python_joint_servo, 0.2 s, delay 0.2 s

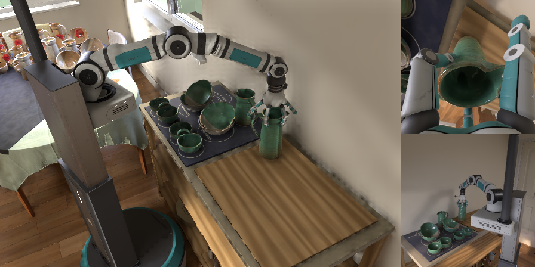R joints 40 70 45 0 65 94, 623 -467 1036, 0 0 -100, -69 -73 0, 79, tips 0 -47 145, 105 -34 136, 28 40 146, -27 38 146, -106 -34 135. Torso joints 871. Base. Camera -390 -1170 1900, 51 61 -61, 73 -68 -6
arm.servo_j([0.693, 1.217, 0.785, -0.001, 1.137, 1.637])
arm.gripper.move(0.079)
arm.move_thumb(0.000, -0.047, 0.145)
arm.move_index(0.105, -0.034, 0.136)
arm.move_middle(0.028, 0.040, 0.146)
arm.move_ring(-0.027, 0.038, 0.146)
arm.move_little(-0.106, -0.034, 0.135)
torso.move(0.871)
base.move(0.000, 0.000, 0.000)

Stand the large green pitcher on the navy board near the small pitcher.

arm.servo_j([0.693, 1.155, 0.800, 0.001, 1.181, 1.635])
arm.gripper.move(0.064)
arm.move_thumb(0.000, -0.017, 0.134)
arm.move_index(0.099, -0.032, 0.141)
arm.move_middle(0.011, 0.014, 0.136)
arm.move_ring(-0.011, 0.014, 0.136)
arm.move_little(-0.100, -0.032, 0.140)
